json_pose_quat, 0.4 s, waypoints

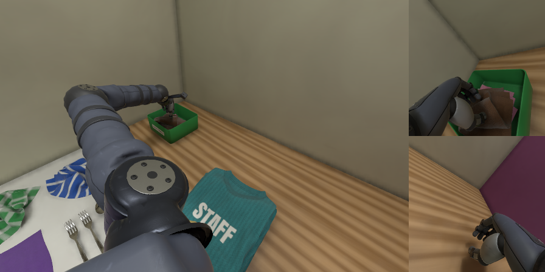R 419 -320 72, 25 -4 -97, 96 -13 26, 22, tips 15 28 124, 21 66 125, 4 66 125, -12 66 121, -28 68 110. L 278 853 131, 5 12 -99, -39 -91 -13, 31, tips 15 -24 125, 21 -69 125, 4 -70 125, -12 -70 121, -27 -71 109. Base. Head 63 39. Camera 89 76 601, 35 69 -63, 89 -45 0
{"right": {"position": [0.419, -0.320, 0.072], "rotation": [0.098, 0.748, 0.651, 0.084], "gripper": 0.022, "thumb": [0.015, 0.028, 0.124], "index": [0.021, 0.066, 0.125], "middle": [0.004, 0.066, 0.125], "ring": [-0.012, 0.066, 0.121], "little": [-0.028, 0.068, 0.110]}, "left": {"position": [0.278, 0.853, 0.131], "rotation": [0.065, -0.977, 0.202, -0.012], "gripper": 0.031, "thumb": [0.015, -0.024, 0.125], "index": [0.021, -0.069, 0.125], "middle": [0.004, -0.070, 0.125], "ring": [-0.012, -0.070, 0.121], "little": [-0.027, -0.071, 0.109]}, "base": [0.000, 0.000, 0.000], "head": [1.100, 0.681]}

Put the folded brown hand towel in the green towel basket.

{"right": {"ring": [-0.013, 0.066, 0.121]}, "left": {"position": [0.281, 0.853, 0.091], "rotation": [0.071, -0.964, 0.257, -0.017], "gripper": 0.030, "index": [0.021, -0.070, 0.125], "ring": [-0.012, -0.069, 0.121], "little": [-0.027, -0.072, 0.109]}}
